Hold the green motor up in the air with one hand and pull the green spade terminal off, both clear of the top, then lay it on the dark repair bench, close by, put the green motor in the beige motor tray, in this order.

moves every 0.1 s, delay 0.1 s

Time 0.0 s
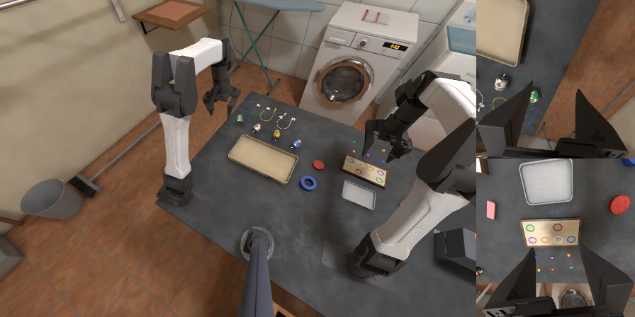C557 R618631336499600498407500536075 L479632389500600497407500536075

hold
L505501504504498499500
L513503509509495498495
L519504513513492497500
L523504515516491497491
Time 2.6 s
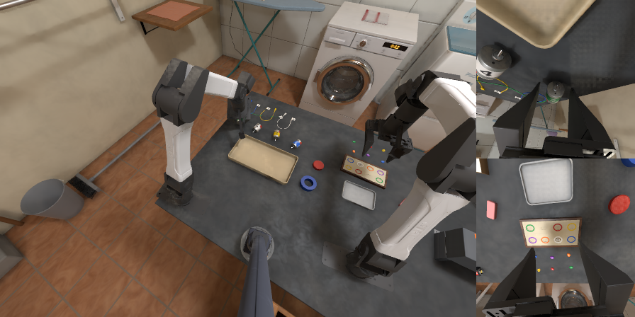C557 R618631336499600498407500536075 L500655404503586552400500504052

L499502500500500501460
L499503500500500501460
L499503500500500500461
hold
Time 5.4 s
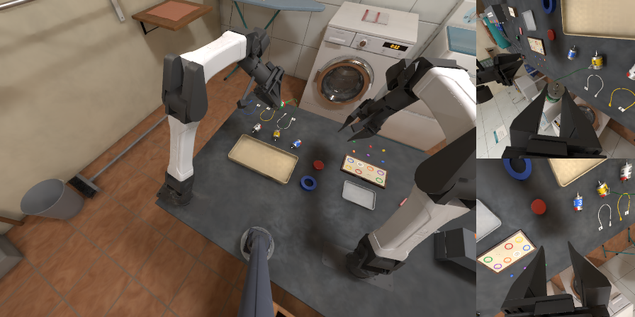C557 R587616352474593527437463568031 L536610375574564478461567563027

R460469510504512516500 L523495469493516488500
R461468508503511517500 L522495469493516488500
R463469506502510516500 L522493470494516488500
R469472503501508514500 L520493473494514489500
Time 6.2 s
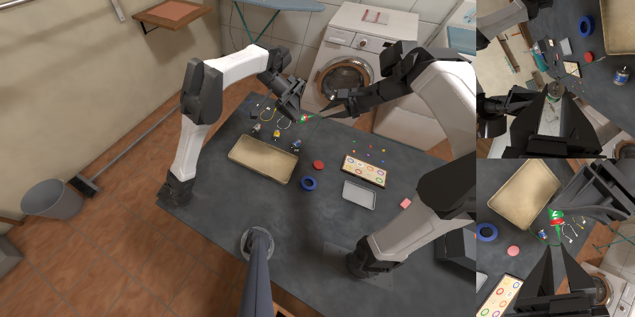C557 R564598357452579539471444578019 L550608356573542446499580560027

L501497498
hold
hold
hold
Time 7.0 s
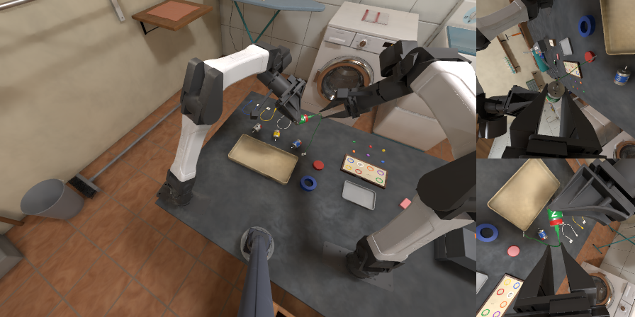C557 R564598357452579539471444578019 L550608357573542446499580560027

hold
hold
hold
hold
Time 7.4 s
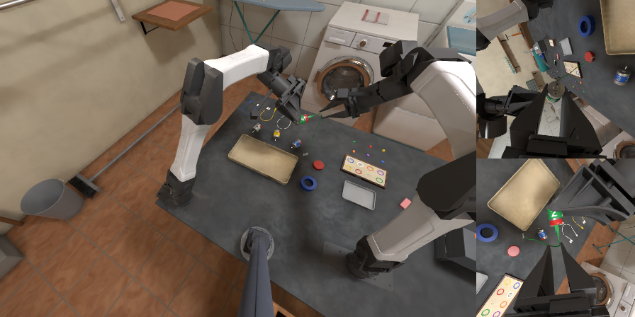C557 R564598357452579539471444578019 L550608357573542446499580560027

hold
hold
hold
R491500501503499502500
R484502502504498504500
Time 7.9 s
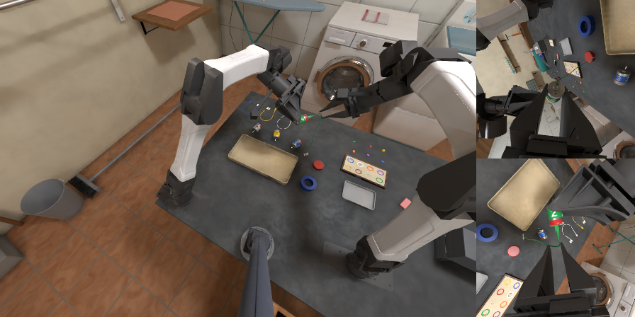C557 R564598357452579539471444578019 L550608357573542446499580560027

R482506503504497504500
R486508504503498503500
R489509504502499502500
R492507503
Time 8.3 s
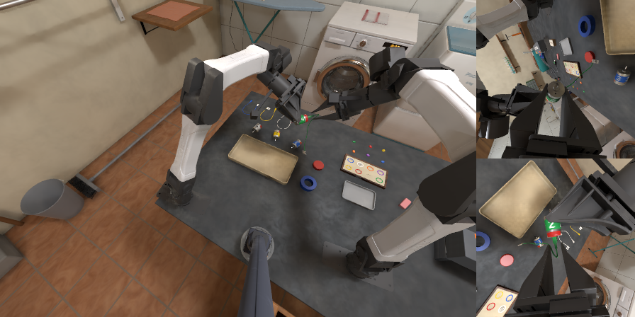C557 R558601358448575541471439574019 L550608357573542446499580560027

R495503502
hold
hold
hold
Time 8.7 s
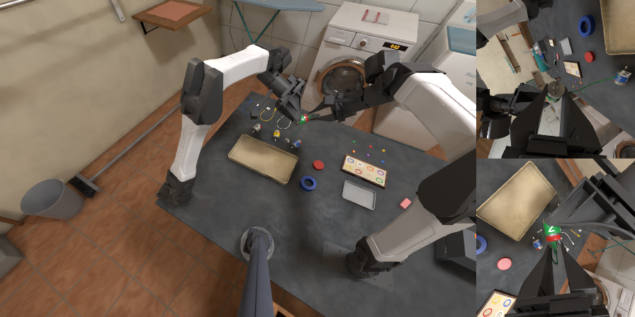C557 R557602359447574541472439574019 L550608357573542446499580560027

hold
hold
R499500499500500500481
hold
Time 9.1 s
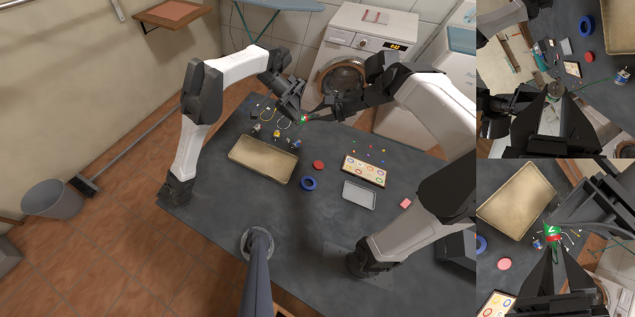C557 R557602359447574542472439574019 L550608357573542446499580560027

hold
hold
R502500502501501500500 L499497497498500500500
R509500506502503498500 L497498496497500502500
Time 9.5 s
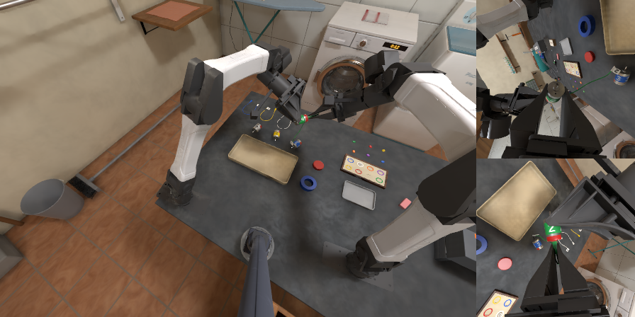C557 R557602359448574542472439574007 L550608357573542446499580560027

R515500509504505496500 L494498493495501503500
R523500514505507494500 L490499490493500505500
R531499518507510492500 L487500488492500508500
R538498522508512490500 L485501487491499510500
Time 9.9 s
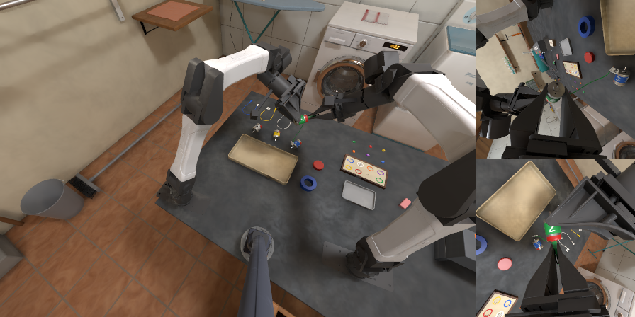C557 R558602359449575542472439574007 L549608357573542446497581559027

R545498525509514488500 L482502486489499511500
R552498528509516487500 L479503484488499513500
R558497531510518486500 L476503483487499514500
R563497534511520484500 L474504482486499516500
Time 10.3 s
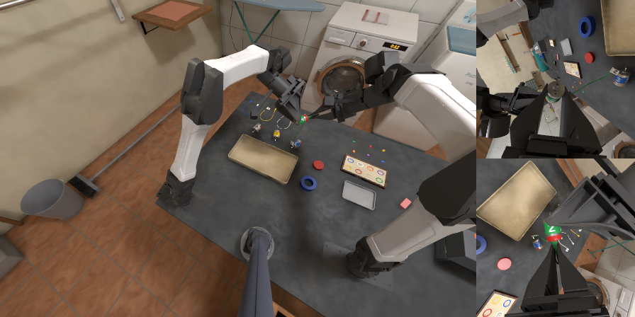C557 R559602360449575543472438574007 L549608357573542446497581558027

R568496536512522483500 L472504481485499518500
R572496537513523482500 L470504479484499519500
R550492527510515487500 L480501483488499512500
hold
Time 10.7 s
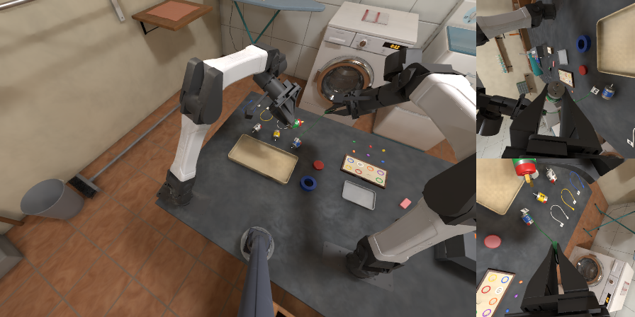C557 R577603367469576556478436574007 L543610353567545442485586549027

hold
hold
hold
R499499502
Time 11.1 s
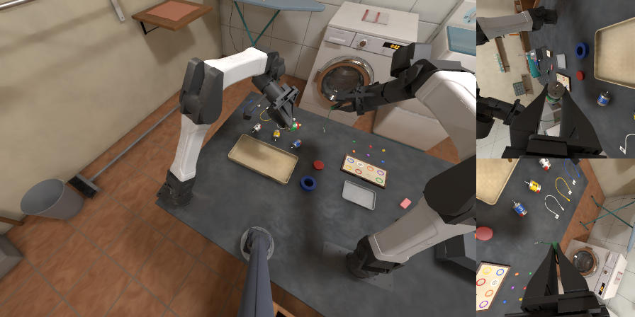C557 R578601369472576559478435573007 L542611351566545440482587546027

hold
hold
hold
hold
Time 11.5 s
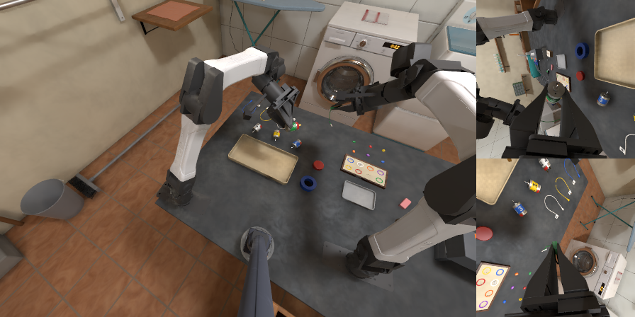C557 R578601369472576559478435573007 L542611351566545440482587546027

hold
hold
hold
hold
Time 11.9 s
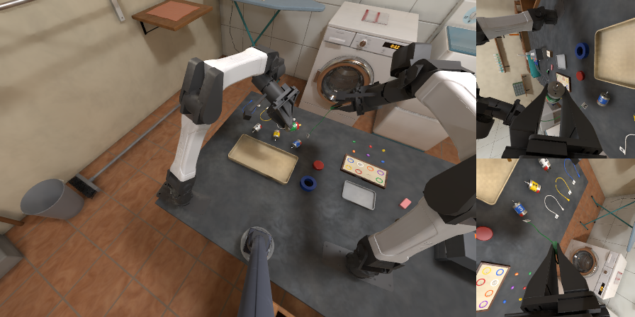C557 R578601369472576559478435573007 L542611351566545440482587546027

hold
hold
hold
hold
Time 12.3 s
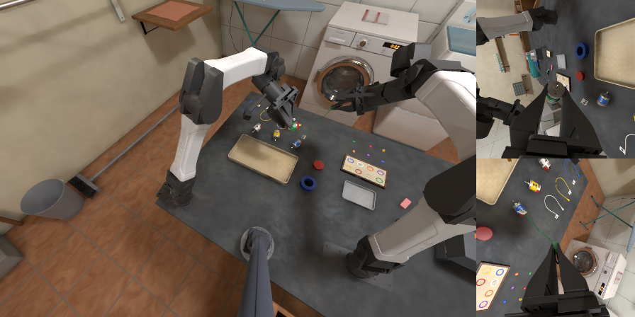C557 R578601369472576559478435573007 L542611351566545440482587546027

hold
hold
hold
hold
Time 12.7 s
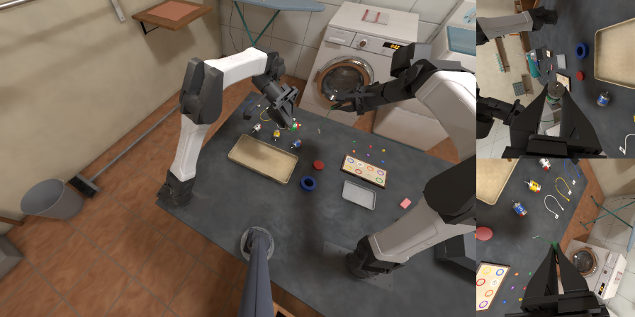C557 R578601369472576559478435573007 L542611351566545440482587546027

hold
hold
R507502508499501499500 L495501498506500501500
R515505516497503499500 L492508498511500502500
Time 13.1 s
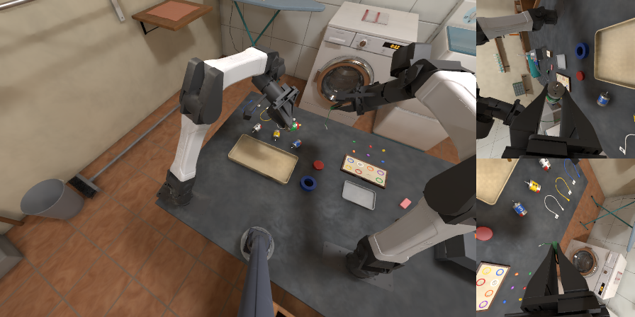C557 R579601369472576559478435573007 L542611351566546440482587547027

R522509523494504500500 L491512498514500503500
R528513525492505501500 L493514497515500503500
R530523527490507501500 L493514496515501503500
R528534526488507502500 L492514496515501502500
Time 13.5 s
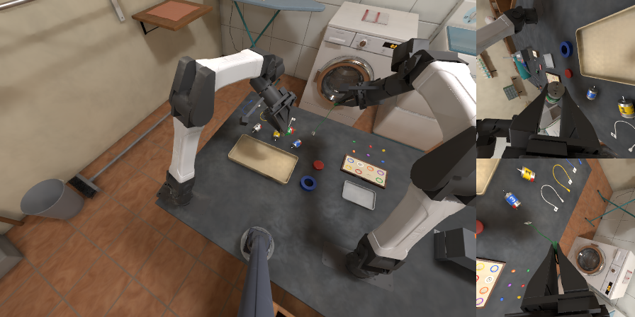C557 R587605378474580554482441579007 L538617351563560451478575563027

R522544521487507502500 L492513497515500502500
R515551516487507502500 L493513497515500502500
R499552511487508502500 L494513497515500502500
R484549510487508502500 L494514497515501502500
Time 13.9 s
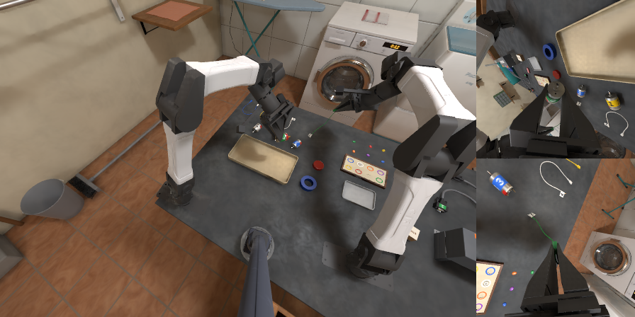C557 R594622386477587543491454588007 L535624350560571464475559577027

R469541507487508502500 L493514497515501502500
R458535506487507502500 L493513498516500502500
R451531504487507501500 L493513498516500502500
R450530504487507501500 L494513498516501502500
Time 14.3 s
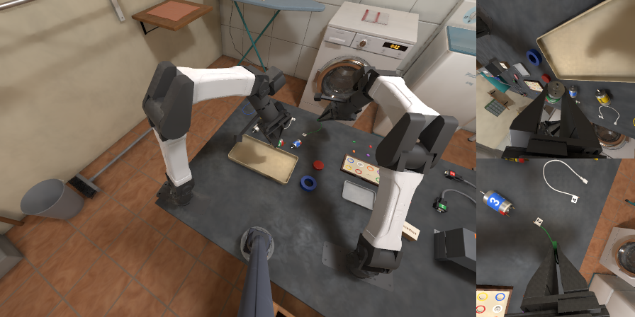C557 R581637389478593530502470595007 L532630349556580480473541587027

R453529502488507501500 L494513499515501502500
R459529502489506501500 L494513499515501502500
R468528501493504501500 L494513499516500502500
R475527502496502501500 L494513499516500502500
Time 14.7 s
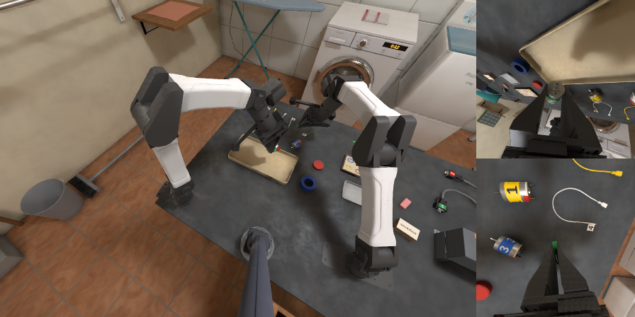C557 R564647390478596518511484598007 L529637349552585495473522594027

R482523501498501500500 L495513499516501501500
R489519501 L496511500514501501500
R494513500 L498506500510501500500
hold
